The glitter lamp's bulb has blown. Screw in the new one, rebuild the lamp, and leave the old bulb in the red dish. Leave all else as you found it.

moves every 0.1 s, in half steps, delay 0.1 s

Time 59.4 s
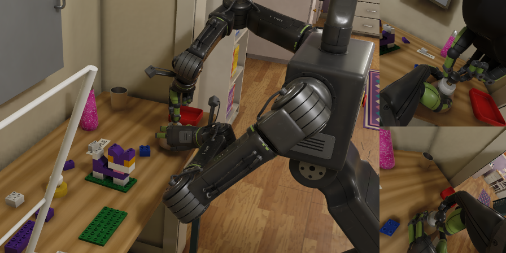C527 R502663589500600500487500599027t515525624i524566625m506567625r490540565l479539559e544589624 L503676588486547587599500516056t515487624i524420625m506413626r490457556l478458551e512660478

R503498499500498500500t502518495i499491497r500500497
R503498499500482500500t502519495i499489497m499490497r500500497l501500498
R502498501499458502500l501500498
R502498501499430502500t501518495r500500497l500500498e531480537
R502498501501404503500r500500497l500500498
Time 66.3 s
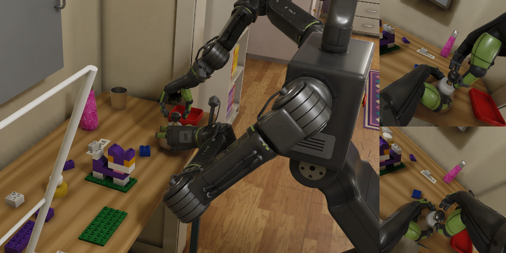C527 R502663589500600500410500543042t515518624i524575625m506575626r490540566l478539559e560582640 L503676588486547587599500516056t515487624i524420625m506413626r490457556l478458551e512660478

R502500496499612497500
R502500496499610497500e433516427
R504500497500596496500
R504500497502574496500
R504500497501546498500
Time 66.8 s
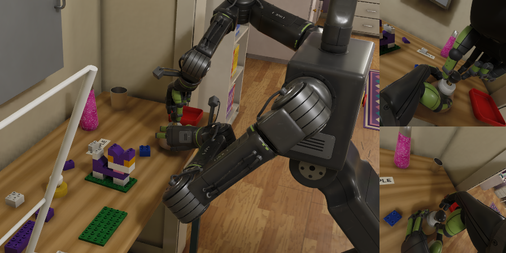C527 R502663589500600500479500598042t515518624i524575625m506575626r490540566l478539559e545586624 L503676588486547587599500516056t515487624i524420625m506413626r490457556l478458551e512660478

hold
R502498501500504500500
hold
Ri500499500m500498500
R501498498t500504500i500495500m500495500
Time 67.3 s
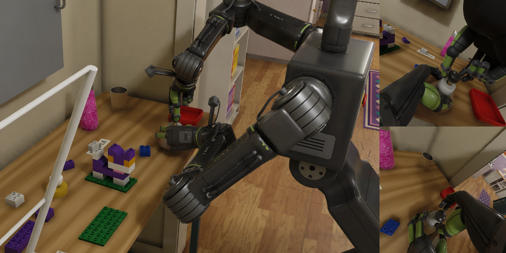C527 R502663589500600500487500599041t515518624i524575625m506575626r490540566l478539559e544587623 L503676588486547587599500516056t515487624i524420625m506413626r490457556l478458551e512660478

Rm500495500
R503496499t500504500i500495500m500494500
Rt500503500i500495500m500494500
Rt500503500i500495500m500494500
Rt500503500i500495500m500499499
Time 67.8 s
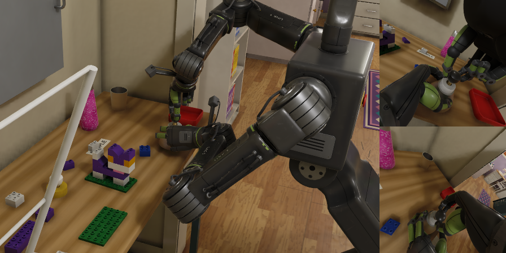C527 R502662589500600500487500599029t515523624i524567625m506568626r490540566l478539559e544587623 L503676588486547587599500516056t515487624i524420625m506412626r490457556l478458551e512660478

Rt500504500i500501500m500500499
Ri499498499m500496498
Rt501510498i499494498m500492498r500500498l501500499
Rt501517495i498489497m500488496r500500497l501500497
Rt502518495i499489497
R501498498t502518495i499489497m499488496r500500497
R501498498500486500500r500500497l501500498
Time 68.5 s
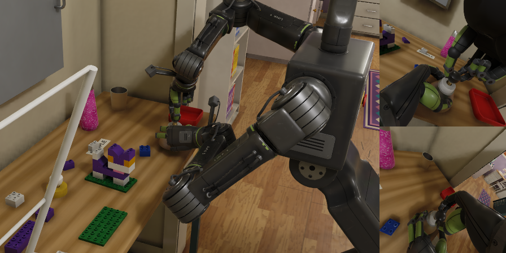C527 R502662589500600500487500599025t515526624i524566625m507566625r490540563l479539557e544587623 L503676588486547587599500516056t515487624i524420625m506412626r490457556l478458551e512660478

R501498498500464500500l501501498
R501498498499434502500t501518495r500500497l500501498e527480531
R500496500499408502500
R500496500501394503500r500501497l500500498e560480565
R500496500501390503500
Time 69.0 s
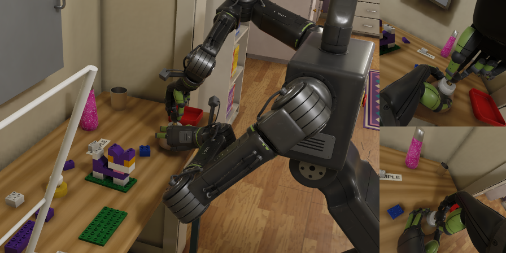C527 R502662589500600500436501577025t516525624i524565625m505565625r490540559l479540554e553583633 L503676588486547587599500516056t515487624i524420625m506413626r490457556l478458551e512660478

R501496498501390503500i498492498m501490497r500501498l500501498e577494571
R500494500501390503500 Lt502464491
R500494500500400504500r499501499e567492546
R501494498498414504500
R501494498499424502500e526462502
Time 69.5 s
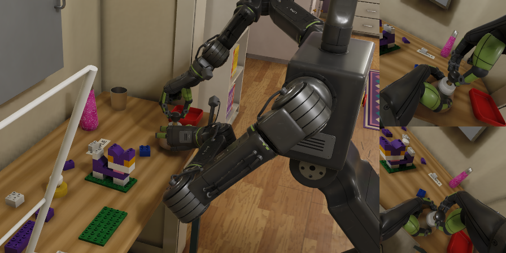C527 R502663589500600500401500489025t516525624i524565625m506565626r490542557l478541552e571580647 L503676588486547587599500516056t515487624i524420625m506413626r490457556l478458551e512660478

R499494497499436502500t500519494i498491497r500501499l500501499
R497494496499450502500
R496494498499458502500
R496492500501462503500e505526513
R497492501501462503500e513564533
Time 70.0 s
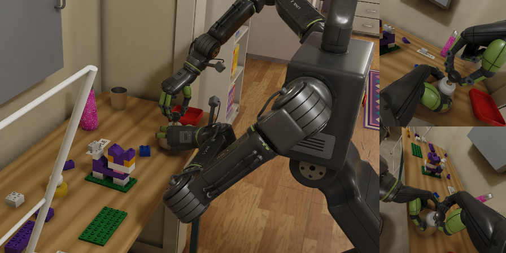C527 R502663589501600500419500442025t516525624i524565625m506565626r490542556l478542551e572575645 L503676588486547587599500516056t516487624i524420625m506413626r490457556l478458551e512660478

R499494502501458503500e512582535
R499494502501444503500e503594526
R500494500502430501500t498519495r500501500e494606517
R499494502500422500500
R498494504499408502500
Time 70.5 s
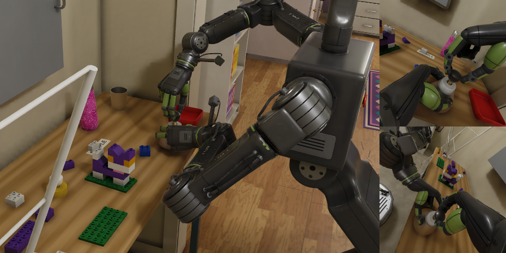C527 R502663589500600501458501409025t517525624i524565625m507565626r490543556l478542551e571599651 L503676588486547587599500516056t517487624i524420625m506413626r490457556l478458551e512659478

R501496498501394503500
R501496498502390501500e421520444 Lt499464491
R501496498502388501500
R500496500502388501500t497518494m499489495e421496426
R500498500504388502500
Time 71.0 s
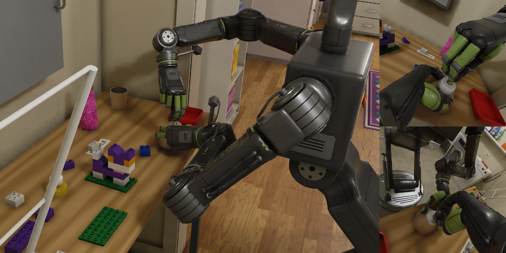C527 R502662589499600499552499415025t517526624i524566625m507566626r490543556l478542551e552604636 L502676588486547587599500516056t517487624i524420625m506413626r490457556l478458551e511660478

R502498501504388502500e439488424
R503498499504388502500
R503498499504388502500e459486438
R502498501504392502500
R502498501504412502500
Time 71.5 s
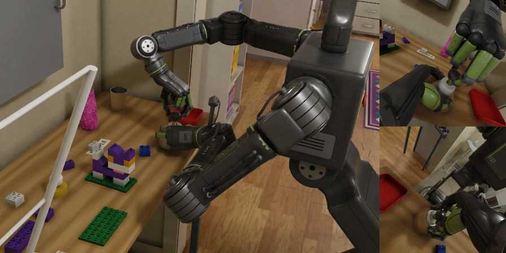C527 R502662589500600498600500501025t514526624i524566625m506566626r490543556l478542551e540601620 L503676588486547587599500516056t515487624i524420625m506413626r490457556l478458551e512660478

R500496500504438502500e492476480
R500494500504468502500
R500490500e497480492
R502486501e498480495
R503484499e499488497
